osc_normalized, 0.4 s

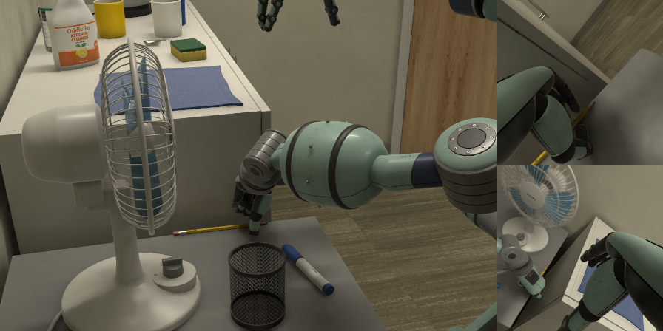R 464 -267 1024, 0 0 -100, 100 0 0, 96, tips 15 -12 123, 21 106 124, 4 106 125, -13 107 122. L 567 -224 663, 19 -4 -98, 15 99 -1, 10, tips 17 -29 107, 18 -65 108, 6 -43 74, -10 -40 66. Camera 761 696 1237, -18 -88 -43, -98 21 -2

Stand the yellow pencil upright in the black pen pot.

[0.000, 0.000, 0.000, 0.000, 0.000, 0.000, -1.00, 0.000, 0.000, 0.000, 0.000, 0.000, 0.000, 0.000, 0.000, 0.000, 0.000, 0.000, 0.000, 0.005, 0.021, -0.039, 0.000, 0.000, 0.000, 0.78, 0.000, 0.000, 0.000, 0.000, 0.000, 0.000, 0.000, 0.000, 0.000, 0.000, 0.000, 0.000]
